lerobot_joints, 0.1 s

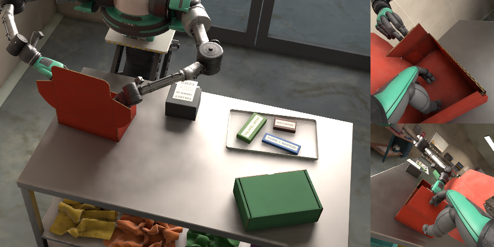R joints 94 62 -80 99 134 -59 -59, 502 -128 116, 4 34 -94, 10 93 34, 57, tips 15 11 124, 24 82 125, 6 85 125, -10 40 66, -22 39 59. L joints 95 36 -88 82 116 -65 -58, 538 54 17, 1 -1 -100, 10 100 -1, 52, tips 15 -13 124, 24 -81 126, 7 -81 125, -10 -41 66, -21 -39 60. Torso joints 202. Base. Camera 1795 602 1474, -67 -14 -73, -25 97 5
{"right_j1.pos": 94.4, "right_j2.pos": 62.0, "right_j3.pos": -80.3, "right_j4.pos": 99.2, "right_j5.pos": 134.0, "right_j6.pos": -58.6, "right_j7.pos": -58.6, "right_grip.pos": 60, "right_thumb_x.pos": 14.9, "right_thumb_y.pos": 11.0, "right_thumb_z.pos": 124.3, "right_index_x.pos": 23.6, "right_index_y.pos": 81.8, "right_index_z.pos": 125.3, "right_middle_x.pos": 6.0, "right_middle_y.pos": 84.9, "right_middle_z.pos": 125.0, "right_ring_x.pos": -10.0, "right_ring_y.pos": 39.9, "right_ring_z.pos": 65.8, "right_little_x.pos": -21.6, "right_little_y.pos": 39.4, "right_little_z.pos": 59.2, "left_j1.pos": 94.6, "left_j2.pos": 36.3, "left_j3.pos": -87.9, "left_j4.pos": 81.6, "left_j5.pos": 116.4, "left_j6.pos": -65.3, "left_j7.pos": -57.8, "left_grip.pos": 55, "left_thumb_x.pos": 14.7, "left_thumb_y.pos": -13.2, "left_thumb_z.pos": 124.3, "left_index_x.pos": 23.5, "left_index_y.pos": -80.5, "left_index_z.pos": 125.6, "left_middle_x.pos": 6.8, "left_middle_y.pos": -80.6, "left_middle_z.pos": 125.3, "left_ring_x.pos": -9.5, "left_ring_y.pos": -40.6, "left_ring_z.pos": 65.9, "left_little_x.pos": -21.2, "left_little_y.pos": -38.7, "left_little_z.pos": 59.9, "t1.pos": 202.4, "forward.pos": 0.0, "left.pos": 0.0, "turn_left.pos": 0.0}

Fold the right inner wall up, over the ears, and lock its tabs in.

{"right_j1.pos": 94.1, "right_j2.pos": 58.5, "right_j3.pos": -82.0, "right_j4.pos": 99.3, "right_j5.pos": 129.6, "right_j6.pos": -56.1, "right_j7.pos": -55.8, "right_grip.pos": 62, "right_thumb_x.pos": 15.4, "right_thumb_y.pos": 11.1, "right_thumb_z.pos": 124.2, "right_index_x.pos": 23.3, "right_index_y.pos": 82.4, "right_index_z.pos": 125.6, "right_middle_x.pos": 7.0, "right_middle_y.pos": 88.3, "right_middle_z.pos": 125.1, "right_ring_x.pos": -10.1, "right_ring_y.pos": 40.0, "right_ring_z.pos": 65.3, "right_little_x.pos": -21.5, "right_little_y.pos": 39.4, "right_little_z.pos": 59.9, "left_j1.pos": 94.0, "left_j2.pos": 36.0, "left_j3.pos": -88.5, "left_j4.pos": 81.2, "left_j5.pos": 115.8, "left_j6.pos": -64.9, "left_j7.pos": -58.2, "left_grip.pos": 54, "left_thumb_x.pos": 15.8, "left_thumb_y.pos": -15.2, "left_thumb_z.pos": 124.3, "left_index_x.pos": 24.6, "left_index_y.pos": -82.8, "left_index_z.pos": 125.7, "left_middle_x.pos": 5.8, "left_middle_y.pos": -81.6, "left_middle_z.pos": 125.3, "left_ring_x.pos": -9.6, "left_ring_y.pos": -40.3, "left_ring_z.pos": 65.3, "left_little_x.pos": -20.6, "left_little_y.pos": -38.8, "left_little_z.pos": 59.5, "t1.pos": 201.7, "forward.pos": -0.1, "left.pos": 0.0, "turn_left.pos": 0.0}
